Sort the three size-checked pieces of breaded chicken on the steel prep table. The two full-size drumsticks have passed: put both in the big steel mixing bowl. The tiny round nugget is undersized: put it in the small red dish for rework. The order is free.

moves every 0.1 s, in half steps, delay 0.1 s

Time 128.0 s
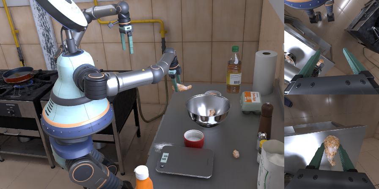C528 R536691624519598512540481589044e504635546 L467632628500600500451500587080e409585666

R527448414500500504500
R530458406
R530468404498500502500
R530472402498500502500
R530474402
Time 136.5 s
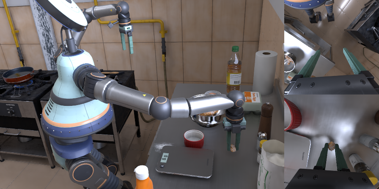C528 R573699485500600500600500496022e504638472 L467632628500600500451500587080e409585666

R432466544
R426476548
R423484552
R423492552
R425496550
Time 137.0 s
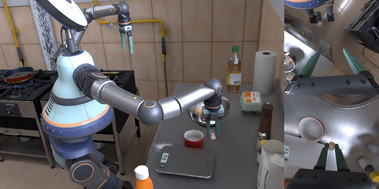C528 R552692498501600500600499496022e492633457 L467632628500600500451500587080e409585666

R430498546
R442498539500498502500
R462498527
R479500514
R490500505
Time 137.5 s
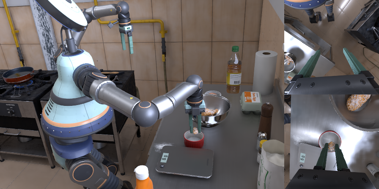C528 R539692507501600500600499497022e490632454 L467632628500600500451500587080e409585666

hold
hold
hold
R498526502
R494552503
R494558503
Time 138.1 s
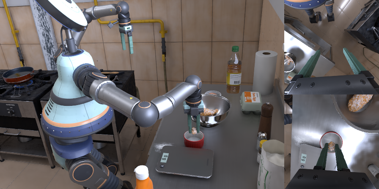C528 R538695507500600500600500497022e489633454 L467632628500600500451500587080e409585666

R498550502
R500534500
R500518500500500500510
R500506500
R500502500
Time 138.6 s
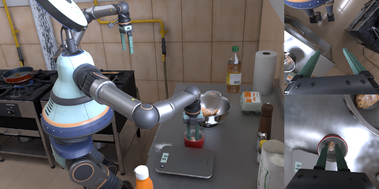C528 R537705508500600500600500497026e490634454 L467632628500600500451500587080e409585666

hold
hold
hold
hold
R500476500
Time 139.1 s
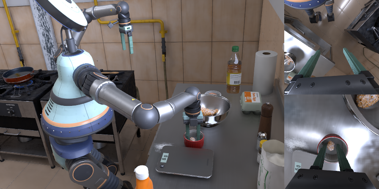C528 R537705508500600500600500497032e490634454 L467632628500600500451500587080e409585666

R496448500
R488426497
R478416494
R464416493
R453420490500500500537
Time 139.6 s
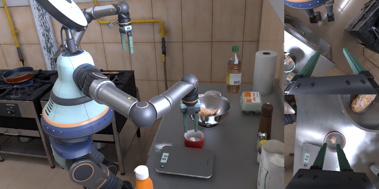C528 R534688507500600500600500497032e488631452 L467632628500600500451500587080e409585666

R443426487
R437434485500500500540
R445450487500500502537
R458466492
R478484496
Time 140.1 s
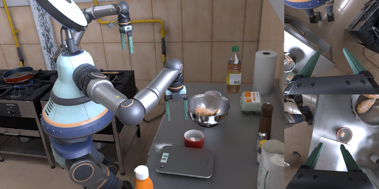C528 R520671503501600500600499497065e478624446 L467632628500600500451500587080e409585666

hold
hold
hold
hold
R500500500
